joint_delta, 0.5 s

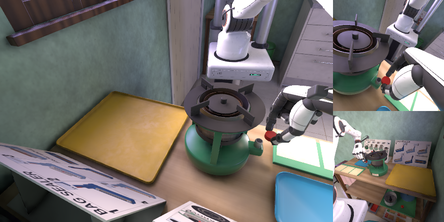R joints -14 51 59 -60 140 140, 615 78 127, 3 -24 -97, -100 -10 0, 13, tips 22 43 176, 22 91 177, 9 64 89, -15 61 80, -31 59 73. Torso joints 515. Base. Camera 1012 -121 527, -73 -19 -65, -19 98 -6

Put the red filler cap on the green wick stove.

R516523498477510477487t500508498i501492498m500500500r500501500l501500501 B500500500
